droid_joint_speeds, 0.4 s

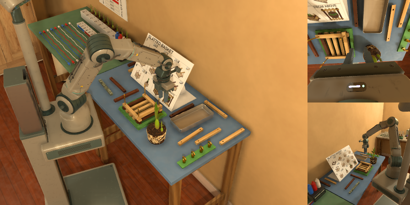R joints 49 28 52 112 -27 54 -2, 507 -57 184, 0 0 -100, 32 -95 0, 30. Torso joints 512. Base. Camera 54 -1263 1298, 24 71 -66, 94 -33 -2

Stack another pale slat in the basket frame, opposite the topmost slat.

[0.00, 0.49, -0.22, -0.57, -0.27, 0.14, -0.33, 0.73, 0.001, 0.000, 0.000, 0.000]
